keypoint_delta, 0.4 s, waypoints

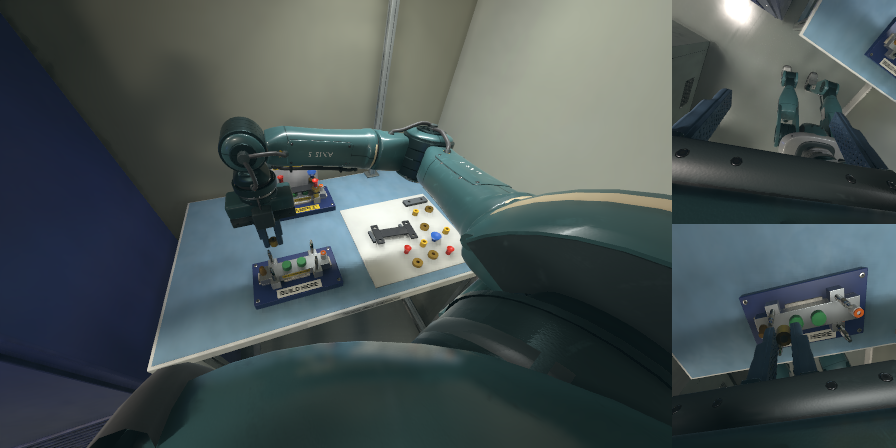R -132 358 306, 0 100 0, 95 0 30, 16. L -332 140 20, 0 100 0, 82 0 57, 110. Base. Head -34 46. Camera 476, 0 71 70, 100 0 0

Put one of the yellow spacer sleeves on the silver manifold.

R485509497513500506483500497 L500500500 E501500
